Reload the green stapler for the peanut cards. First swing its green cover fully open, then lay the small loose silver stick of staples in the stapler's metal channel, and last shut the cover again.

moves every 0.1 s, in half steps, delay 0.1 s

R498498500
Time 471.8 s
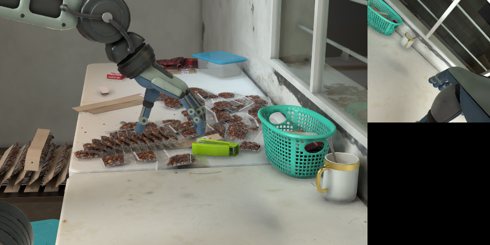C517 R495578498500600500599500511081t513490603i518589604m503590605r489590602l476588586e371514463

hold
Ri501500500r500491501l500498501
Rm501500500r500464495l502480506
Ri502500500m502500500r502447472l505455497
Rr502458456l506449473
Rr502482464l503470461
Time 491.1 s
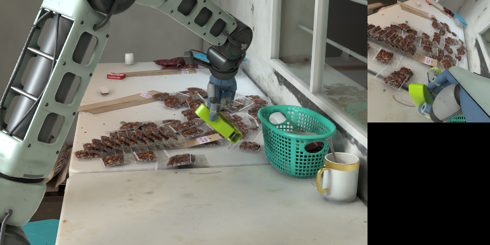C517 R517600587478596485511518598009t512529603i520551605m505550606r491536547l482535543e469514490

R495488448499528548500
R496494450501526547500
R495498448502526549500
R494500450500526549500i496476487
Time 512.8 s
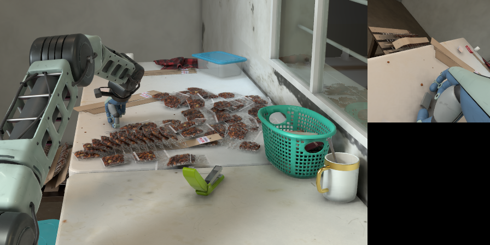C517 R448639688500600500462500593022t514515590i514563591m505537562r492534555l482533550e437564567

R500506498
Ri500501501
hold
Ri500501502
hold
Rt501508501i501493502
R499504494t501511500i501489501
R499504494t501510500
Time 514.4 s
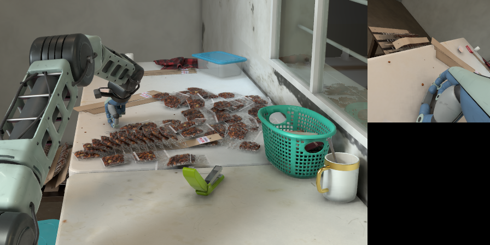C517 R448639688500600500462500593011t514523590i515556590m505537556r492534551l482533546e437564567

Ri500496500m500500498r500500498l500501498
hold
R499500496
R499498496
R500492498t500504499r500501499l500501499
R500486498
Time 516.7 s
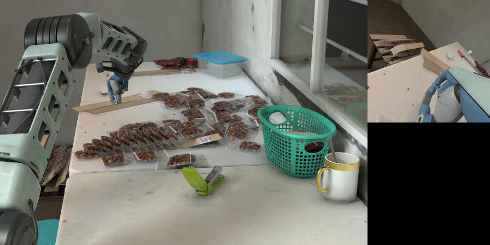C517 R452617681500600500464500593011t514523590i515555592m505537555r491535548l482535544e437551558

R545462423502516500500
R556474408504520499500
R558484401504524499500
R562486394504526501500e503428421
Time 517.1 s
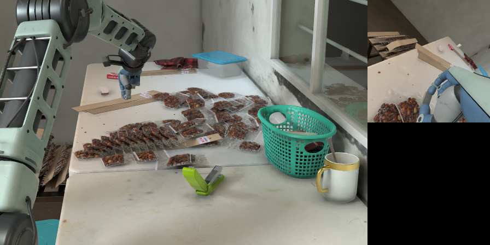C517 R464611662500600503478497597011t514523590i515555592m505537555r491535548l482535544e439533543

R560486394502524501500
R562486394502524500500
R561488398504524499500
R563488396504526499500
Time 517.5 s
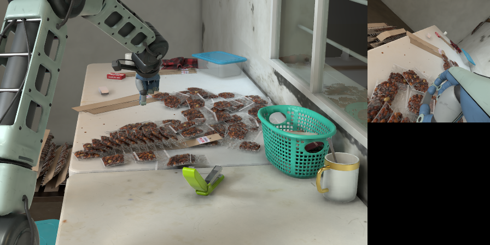C517 R478609640500600506496494600011t514523590i515555592m505537555r491535548l482535544e440520525

R561488396502526501500
R561486396502524501500e498464433
R561486396504524499500
R559488399504524499500
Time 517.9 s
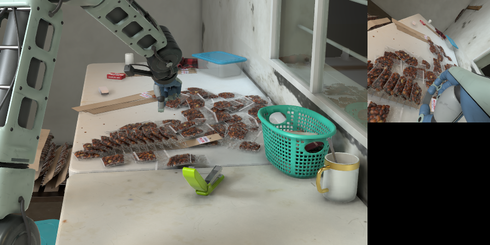C517 R491607618501600509515491599011t514523590i515555592m505537555r491535548l482535544e441512510

R563488396502526500500t501504499i500495497
R561490398502524500500
R558494401502524501500
R552506411502520501500
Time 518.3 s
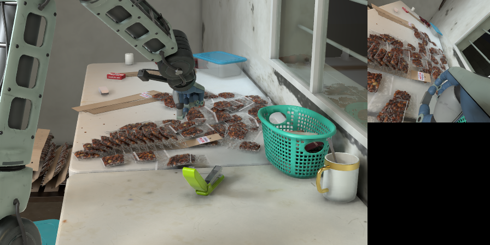C517 R505605596502599511533489594011t515522591i515555591m505537555r491535548l482535544e441507496

R547520423502516500500
R535532442502510500500e512498489
R526540454500506500500
R520550464
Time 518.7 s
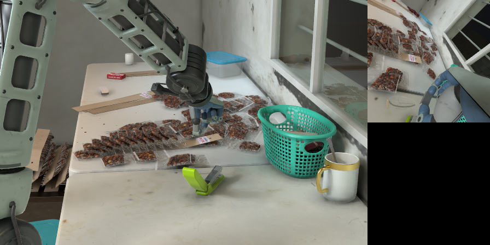C517 R513612583503599512541488591011t515522591i515555591m505537555r491535548l482535544e444507493

R519556469
R516556471
R512552474
R510540481
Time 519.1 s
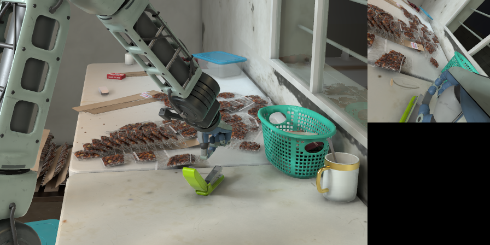C517 R517624576503599512541488590011t515522591i515555591m505537555r491535548l482535544e451509495

R505524488
R501510494
R500502498
hold
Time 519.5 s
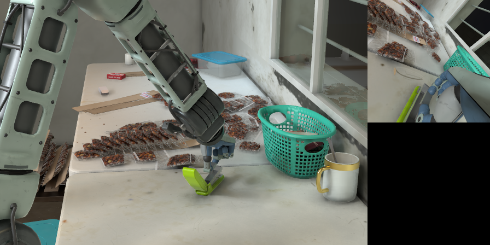C517 R518628575503599512541488590011t515522591i515555591m505537555r491535548l482535544e453510497

hold
R498500500
R499506502498498500500
R499512502
R499514502496496501500
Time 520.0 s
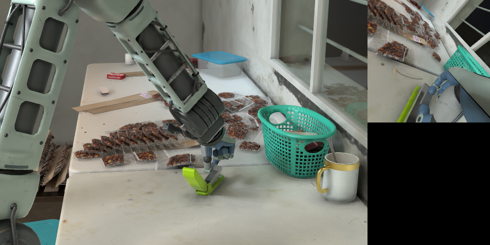C517 R518629575503599511540489591011t515522591i515555591m505537555r491535548l482535544e454511498

R499510502496496499500
R499506502
R498502500498498500500
hold
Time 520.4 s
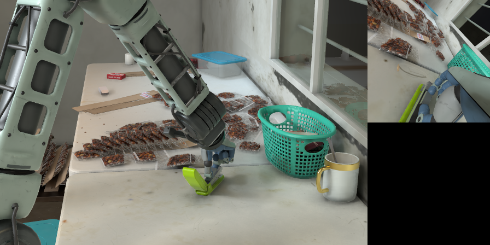C517 R518631575503600509538491592011t515522591i515555591m505537555r491535548l482535544e455511499

R500498500500500500500
hold
hold
R498500499
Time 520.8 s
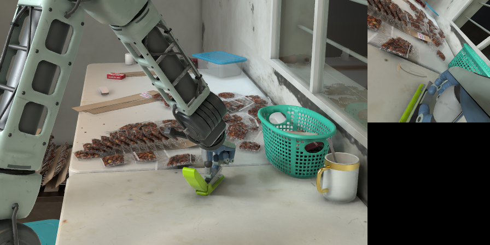C517 R518631576502600508538492592011t515522591i515555591m505537555r491535548l482535544e455512499

hold
R498502500
R498504500
R500506500
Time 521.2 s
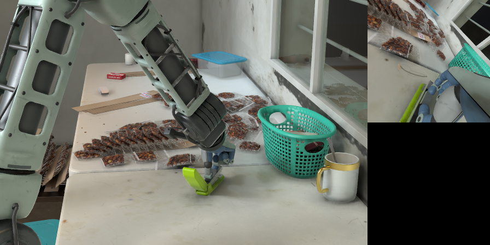C517 R518632576502600508538491592011t515522591i515555591m505537555r491535548l482535544e456512500

R500504500
R498502500
R498500500
hold
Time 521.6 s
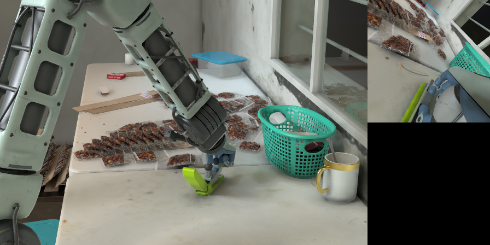C517 R518633576502600508538492592011t515522591i515555591m505537555r491535548l482535544e456512501

hold
R498498499
hold
Rt500504499i501497499
Rt500501500i500499500
Rt500499500i500501500
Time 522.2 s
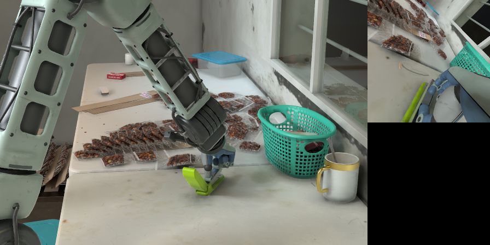C517 R518634576502600508538491592011t515522591i515555591m505537555r491535548l482535544e456512501

Rt500497500i500502500
Rt500496500i500504500
hold
Ri499502500m500500502r500500501l500500501
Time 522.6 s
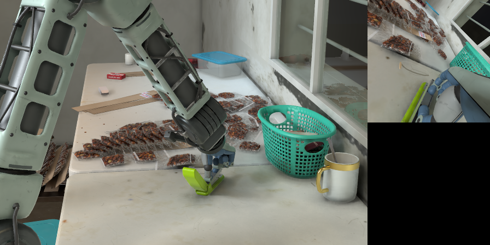C517 R518634576502600508538491592016t515520591i515558591m505537555r491535548l482535544e456512501

Rt499499500
hold
Rl500499501
hold
R500492498
R500486498
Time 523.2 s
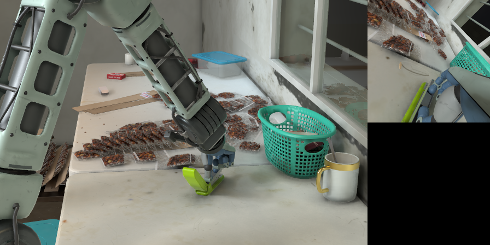C517 R518633576502600508538492592017t514519590i514559591m505537556r491535549l481534545e456512500

R499476496m500499502r500500502l501500501
R501468494502498501500m500499504
R515460486508494506500m500500504l500500501
R533456473515490513500i500501500m500500503r500500502l500500501
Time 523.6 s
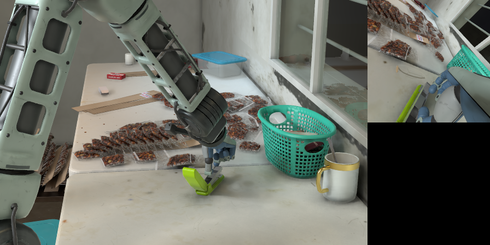C517 R520627574500599511537490593017t514519591i514559591m505536560r491535551l482534546e455510496

R539458457524482523500m500500502l500500501
R538462447532476529500l500500501
R522472441536474530500r500500502l500500501
R504482441537474532500l500500501
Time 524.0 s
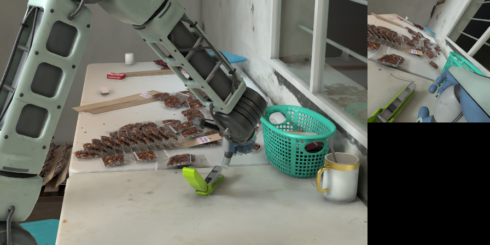C517 R526619564478593530525476594017t514519591i514560591m505536562r491535553l481534548e464512492

R489490437540472536500l501500501
R477494433542470537500r500499501e576534491
R475494432543470539500l501500501e581540492
R474496438540472537500
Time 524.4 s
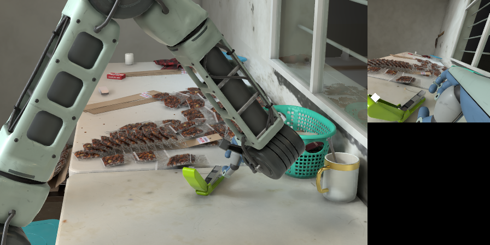C517 R522617551448571547515453587017t514519591i514560591m505536562r491534555l482534549e479519489

R480498453531478527500r500499501
R487498472521484518500l500499501
R491498488
R497498497503498503500
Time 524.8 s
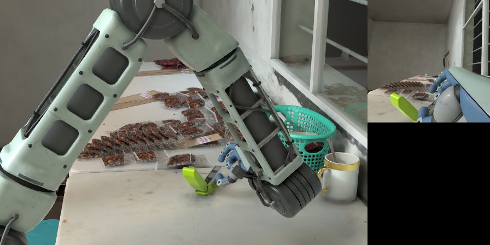C517 R519616544433554550513441580017t514519591i514560591m505536562r491533556l482533550e489524488

R498498500
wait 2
R498498500
hold
R499498502
hold
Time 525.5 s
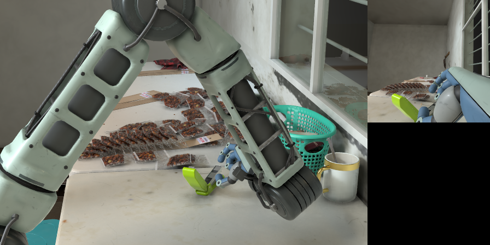C517 R519616544432554550513441580017t514519591i514560591m505536562r491533556l482533550e489524488

R498500500
hold
hold
Rt500500501i500501502m500500501
Rt500496506i500507508m500501510
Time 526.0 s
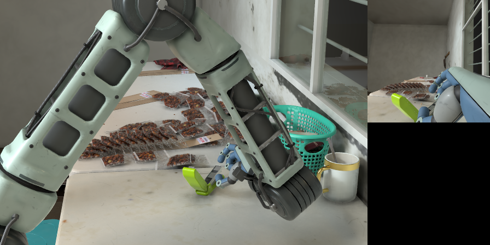C517 R519616544432554550513441580017t514518591i514560592m505536562r491533556l482533550e489524488

Rt500485513i501518513m499508527
Rt500476512i503524510m499532539
Rt499478506i506519504m500550531
Rt499487500m501539514
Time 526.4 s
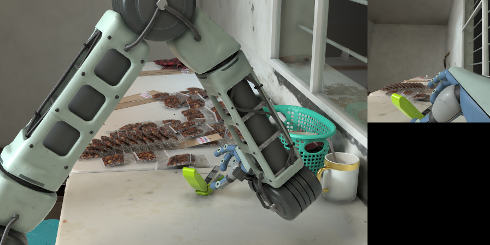C517 R519616544432554550513441580068t514496605i517586605m504565604r491533556l482533550e489524488

Rt499494498i503503499m501524501
hold
hold
Rt500499500
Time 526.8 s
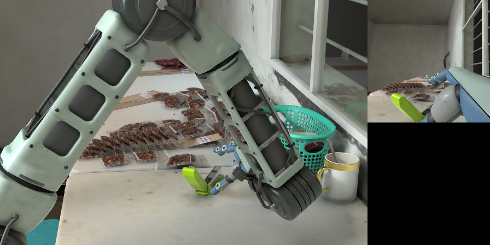C517 R519616544432554550513441580081t513490603i520587605m505589605r491533556l482533550e489524488

hold
hold
hold
R496498501t500506501i500494500m500492500
R496500501t500511501i500489500m500487500
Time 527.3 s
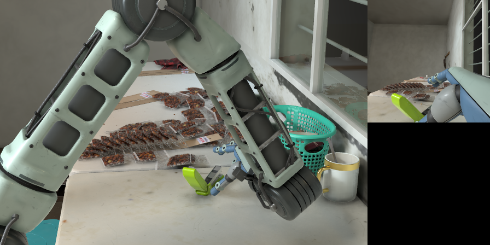C517 R519616544432554550513441580081t513490603i520587605m505589605r491533556l482533550e489524488

R494504501t500512501i500489500m500487501
R492506502t500512500i500489500m500487501
R491508504500498500500t500512500i500488500m500488500
R491508504t500504500i500498500m500499500
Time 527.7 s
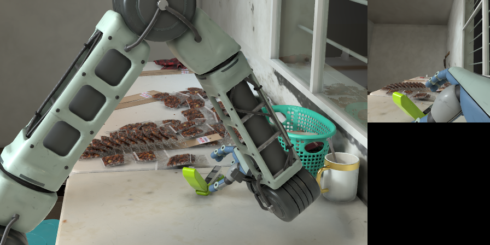C517 R518618544432554550513441580054t513505605i520572606m505571606r491533556l482533550e490525488

R493508504t500513499i500495499m500494498r500501499l500500499
R493508504t500502500i500497500m500496500l501500500
R491508504t500503500
R489506505t501515497i500491499m500493499r500500499l500500499
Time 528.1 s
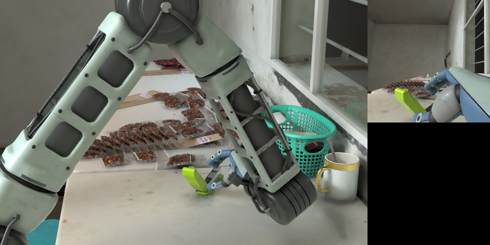C517 R516620545432554550512441580039t513513604i520566605m505565605r491534555l482533550e491526489

R485506506t500501500i500499500m500499500r500500501l500500501
R482506509m501502500l500500501
R480506511r500500501
R478506512
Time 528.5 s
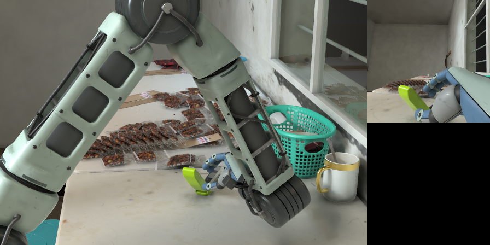C517 R513622547432553550512441580035t513516604i520564605m505564605r491534556l482533550e490526490

R480504509
R480504509
R485502508
R491500506
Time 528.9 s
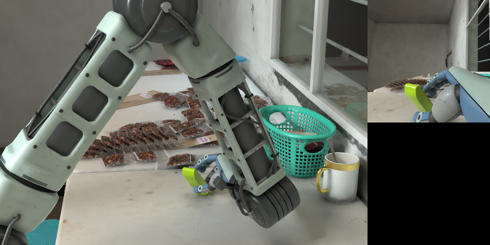C517 R509623549432554550512441580038t513514604i520564605m506565605r491534556l482533550e489526491

R495498503
hold
R498498499
hold
